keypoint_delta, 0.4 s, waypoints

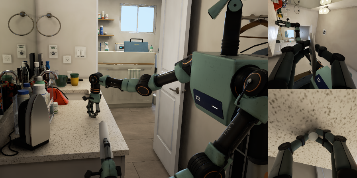R -235 532 1574, -9 99 6, -68 -10 73, 15, tips 0 -17 145, 12 17 147, -12 15 146. L -90 426 921, -20 -50 84, 6 -87 -50, 6, tips 0 12 145, 12 -10 147, -12 -10 146. Camera 551, 1 22 98, 100 -4 0

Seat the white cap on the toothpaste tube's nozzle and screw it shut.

R499480498489499509510502487t500513495i500488496m500491497 L499501501502502501502492496t500469480i500528484m500526486
